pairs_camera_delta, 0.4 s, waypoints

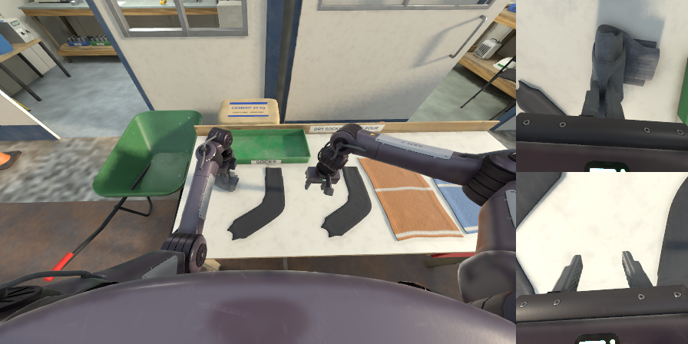R 236 61 715, 0 51 86, -100 -3 2, 55. L -132 28 739, -2 68 73, 20 -72 67, 7. Base. Head 0 54. Camera 1516, 0 -58 -81

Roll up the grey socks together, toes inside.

R: position x=+0 y=+0 z=+0 | L: position x=+2 y=-20 z=+20 rotation rx=-7.5 ry=-5.1 rz=-5.0 grip=-2 | base forward=+0 left=+0 turn_left=+0.0
